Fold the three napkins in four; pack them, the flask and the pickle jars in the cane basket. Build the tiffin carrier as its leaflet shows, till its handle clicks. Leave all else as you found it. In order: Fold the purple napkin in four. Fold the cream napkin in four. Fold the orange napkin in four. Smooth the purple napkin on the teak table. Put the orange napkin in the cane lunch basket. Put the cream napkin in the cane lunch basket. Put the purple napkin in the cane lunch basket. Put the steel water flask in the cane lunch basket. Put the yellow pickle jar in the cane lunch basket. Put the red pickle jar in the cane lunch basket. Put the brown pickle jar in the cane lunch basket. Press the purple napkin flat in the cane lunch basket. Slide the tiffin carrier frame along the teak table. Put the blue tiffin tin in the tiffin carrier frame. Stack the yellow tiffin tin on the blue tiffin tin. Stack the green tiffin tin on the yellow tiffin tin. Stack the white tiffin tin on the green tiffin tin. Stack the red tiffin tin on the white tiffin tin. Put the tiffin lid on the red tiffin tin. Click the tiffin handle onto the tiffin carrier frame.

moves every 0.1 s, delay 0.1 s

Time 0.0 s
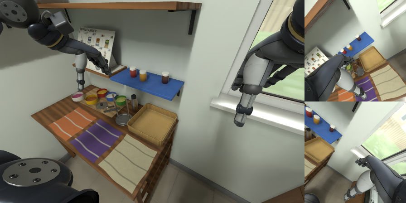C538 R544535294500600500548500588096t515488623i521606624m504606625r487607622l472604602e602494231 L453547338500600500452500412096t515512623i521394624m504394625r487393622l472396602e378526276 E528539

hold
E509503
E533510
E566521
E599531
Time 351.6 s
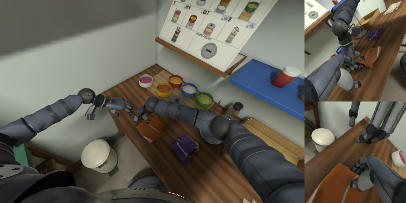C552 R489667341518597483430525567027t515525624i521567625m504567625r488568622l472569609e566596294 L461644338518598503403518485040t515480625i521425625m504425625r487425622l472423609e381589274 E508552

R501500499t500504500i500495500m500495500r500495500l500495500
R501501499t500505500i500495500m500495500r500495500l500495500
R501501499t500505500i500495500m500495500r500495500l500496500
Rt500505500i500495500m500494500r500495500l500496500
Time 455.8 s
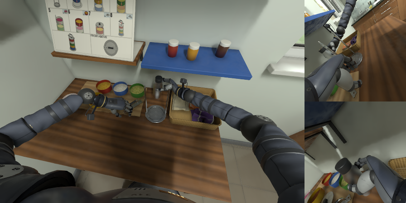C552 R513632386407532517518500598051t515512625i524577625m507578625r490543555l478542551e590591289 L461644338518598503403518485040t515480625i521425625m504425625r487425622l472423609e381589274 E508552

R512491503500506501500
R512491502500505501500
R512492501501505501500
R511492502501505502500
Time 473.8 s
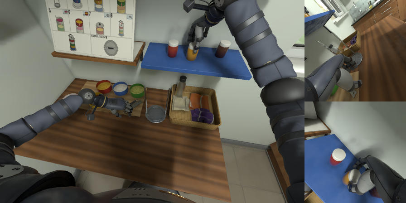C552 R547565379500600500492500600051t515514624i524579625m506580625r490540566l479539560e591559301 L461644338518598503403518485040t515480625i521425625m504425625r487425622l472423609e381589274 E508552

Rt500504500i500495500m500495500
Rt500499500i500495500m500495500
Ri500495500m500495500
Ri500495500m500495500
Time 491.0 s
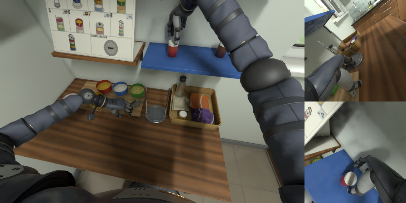C552 R525560387500600500483500598065t515507624i523587625m507587625r490540566l478539559e573550307 L461644338518598503403518485040t515480625i521425625m504425625r487425622l472423609e381589274 E508552

R499510500
R500509500
R501507500
R501504499
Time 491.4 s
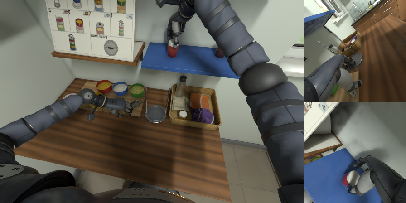C552 R525564387500600500483500598063t515508624i523586625m507586625r490540566l478539559e574553307 L461644338518598503403518485040t515480625i521425625m504425625r487425622l472423609e381589274 E508552

hold
R500500500
Rt500504500i500495500m500496500
Rt500505500m500495500
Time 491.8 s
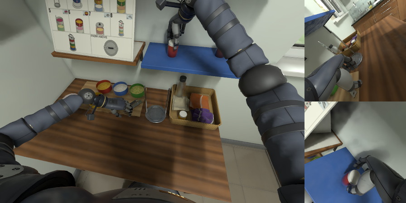C552 R525565387500600500483500598062t515508624i523585625m507585625r490540566l478539559e574553307 L461644338518598503403518485040t515480625i521425625m504425625r487425622l472423609e381589274 E508552

Ri500495500m500495500
Rt500504500i500495500m500495500
Rt500499500i500495500m500495500
Ri500495500m500495500
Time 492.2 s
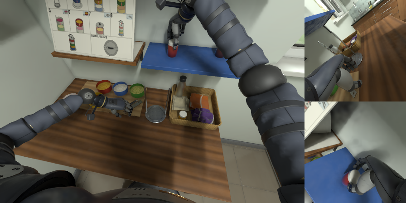C552 R525565387500600500483500598051t515512624i523578625m507579625r490540566l478539559e574553307 L461644338518598503403518485040t515480625i521425625m504425625r487425622l472423609e381589274 E508552

Ri500495500m500495500
Ri500495500m500495500
Ri500495500m500495500
Ri500495500m500495500
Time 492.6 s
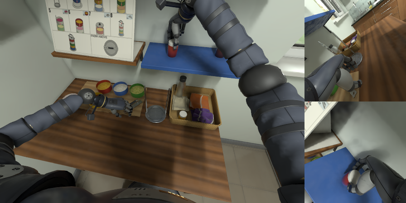C552 R525565387500600500483500598047t515510624i523572625m507573625r490540566l478539559e574553307 L461644338518598503403518485040t515480625i521425625m504425625r487425622l472423609e381589274 E508552

Ri500495500m500495500
Ri500495500m500495500
Ri500495500m499500500
Ri500495500m500501500
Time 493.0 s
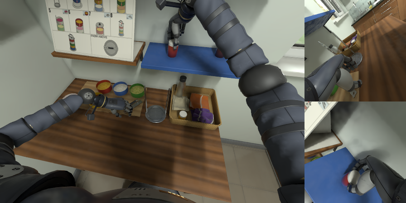C552 R525565387500600500483500598043t515510624i523567625m507568626r490540566l478539559e574553307 L461644338518598503403518485040t515480625i521425625m504425625r487425622l472423609e381589274 E508552

Rt500507500i500499500m500497499
Rt501518498i499495498m500492497r500500498l501500498
Rt502528496i499491497m499487496r500500497
Rt502528495i498488496m499487496l501500497
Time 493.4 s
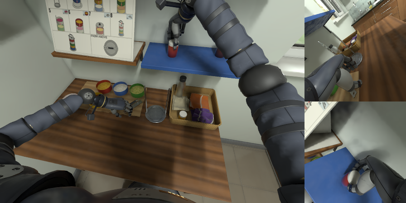C552 R525565387500600500483500598040t515512624i523566625m506568625r490540565l479539558e574553307 L461644338518598503403518485040t515480625i521425625m504425625r487425622l472423609e381589274 E508552

Rt501519497i499491497m500491497r500500497
Rm500491497r500500497l501500497
Ri499492498
Rr500500497l500500498
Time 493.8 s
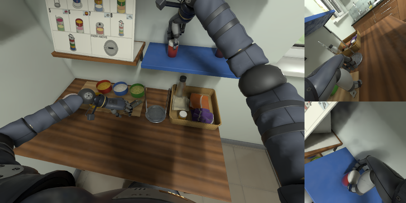C552 R525565387500600500483500598039t515513624i524566625m506567625r490540561l479539555e574553307 L461644338518598503403518485040t515480625i521425625m504425625r487425622l472423609e381589274 E508552

Rl500500498
hold
Rr500501498l500501498
hold
hold
Rr499501499l500501499
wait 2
R500494497r500501499l500501499
R500488493
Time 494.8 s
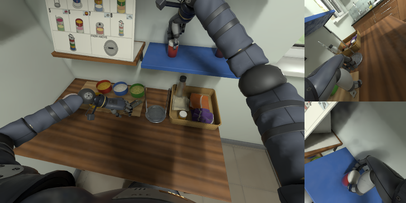C552 R525565387500600500483500598039t515513624i523566625m506567625r490541557l478541551e574553307 L461644338518598503403518485040t515480625i521425625m504425625r487425622l472423609e381589274 E508552

R500487489500500501500t500520497i499491497r500502499
R502491485
R503495481501500500500t501522497i499490497m500489496
R504497480502500500500t501525496i498489497m500488495
